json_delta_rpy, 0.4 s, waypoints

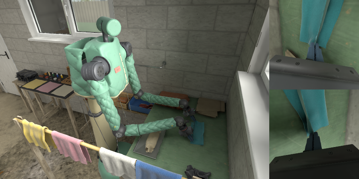R 780 -13 841, 58 0 -82, 82 0 58, 2. L 777 242 841, 58 0 -81, -81 0 -58, 2. Base. Camera 758 -1065 1974, -35 77 -53, 92 38 -6

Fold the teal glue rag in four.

{"right": {"position": {"x": -4.2, "y": -0.6, "z": -16.2}, "rotation": {"roll": 0.0, "pitch": -2.8, "yaw": 0.0}, "grip": 0.04}, "left": {"position": {"x": -4.1, "y": 0.4, "z": -14.9}, "rotation": {"roll": 0.2, "pitch": -2.6, "yaw": 0.0}, "grip": 0.04}}
